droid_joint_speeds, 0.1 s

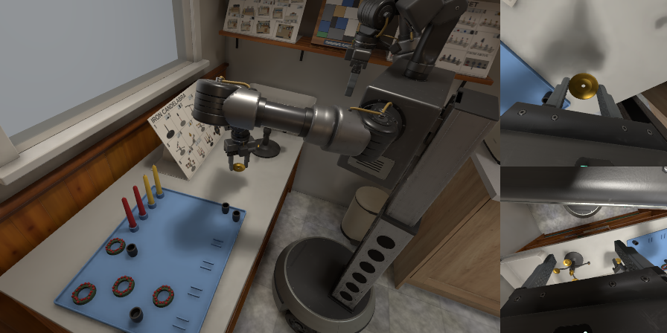R joints 153 3 -84 124 -47 53 -138, 210 14 462, 0 0 -100, -26 97 0, 110. L joints 99 35 -114 114 -71 0 -43, 467 253 121, -1 1 -100, -51 -86 0, 52. Torso joints 763. Base. Camera 0 866 766, 43 -64 -64, -79 -61 8

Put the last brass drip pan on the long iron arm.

[0.02, 0.02, 0.00, -0.02, -0.01, 0.04, -0.03, 0.00, 0.08, -0.60, 0.11, -0.26, -0.02, 0.23, 0.36, 0.61, -0.015, 0.000, 0.000, 0.00]
